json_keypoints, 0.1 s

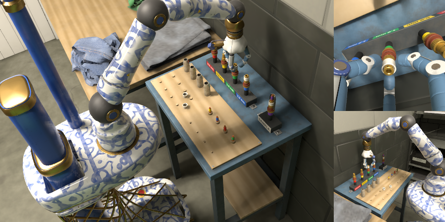R 596 53 116, 0 0 -100, 77 64 0, 29, tips 0 -22 146, 19 11 146, -20 11 146. Base. Camera 1 -877 1101, 19 65 -74, 89 -43 -14
{"arm": {"points": [596.5, 52.5, 236.4, 577.9, 37.0, 116.4, 615.1, 68.2, 116.5], "thumb": [0.0, -22.4, 146.0], "index": [19.2, 10.7, 146.1], "middle": [-19.6, 11.2, 146.2]}, "base": [0.0, 0.0, 0.000]}

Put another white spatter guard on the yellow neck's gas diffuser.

{"arm": {"points": [596.6, 52.6, 239.3, 577.9, 37.0, 119.3, 615.4, 68.4, 119.3], "thumb": [0.0, -22.5, 146.0], "index": [19.6, 10.5, 146.1], "middle": [-19.9, 11.6, 146.2]}}
